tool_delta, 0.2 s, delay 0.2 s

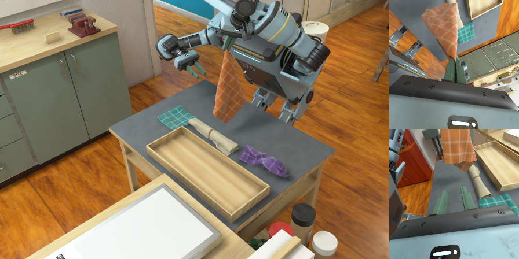R -26 864 1504, 60 37 -71, -76 1 -65, 32. L 84 655 1333, -33 90 27, -94 -31 -11, 3. Base. Camera 1890, -4 62 79, 100 6 0

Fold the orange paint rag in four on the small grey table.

L500500500500500500502
